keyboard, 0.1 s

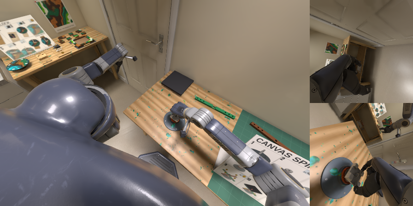R 145 594 298, 23 93 30, -79 0 61, 34, tips 15 13 124, 15 78 125, 6 45 63, -10 43 56, -22 42 51. L -299 543 684, -42 90 -8, 20 0 -98, 48, tips 15 -3 125, 15 -90 125, 6 -44 74, -10 -40 66, -21 -39 60. Base. Head 34 57. Camera 676, 0 84 54, 100 0 0

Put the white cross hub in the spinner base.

R> f5 s1 l1 x15 L> x1
